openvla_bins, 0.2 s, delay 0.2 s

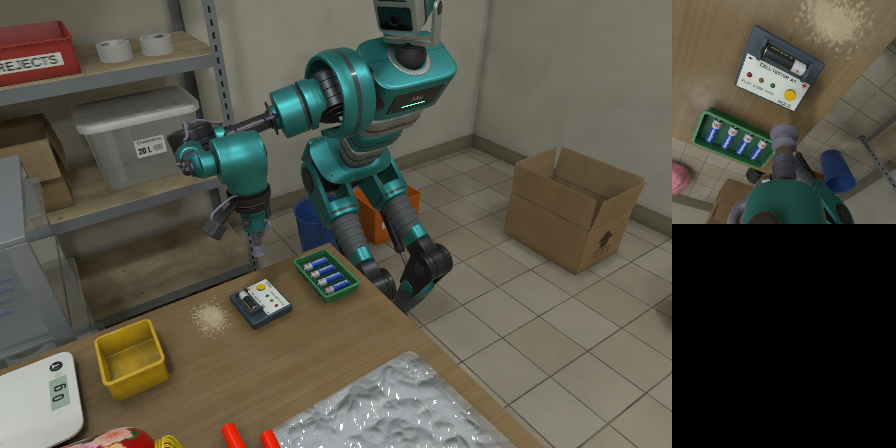R -133 50 806, 5 83 55, -97 -9 22, 40. Camera 579, -4 -83 -55

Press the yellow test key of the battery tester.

129 126 127 128 128 128 255
